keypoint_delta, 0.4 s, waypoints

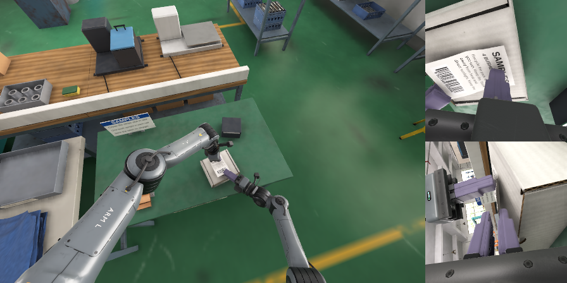R 73 828 236, -77 16 62, 12 99 -10, 12. L 30 833 316, 23 97 -4, 1 3 100, 0. Base. Head 0 63. Camera 1713, 0 89 45, 100 0 0

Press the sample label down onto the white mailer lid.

R507499486499500500499500500 L499505499501499506501499497 B500500500 E500500
